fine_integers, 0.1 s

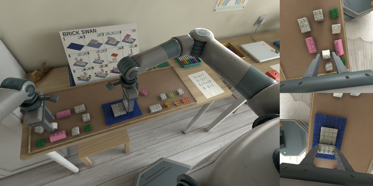R 532 68 56, 0 0 -100, 99 -14 0, 62. L 601 432 51, 0 0 -100, -98 21 0, 45. Camera 167 268 713, 48 -36 -80, -50 -86 8
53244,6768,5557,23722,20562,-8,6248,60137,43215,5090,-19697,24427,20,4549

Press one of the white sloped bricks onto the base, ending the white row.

53332,7080,4208,23725,20563,4,5175,60152,43213,3271,-19781,24367,20,4549
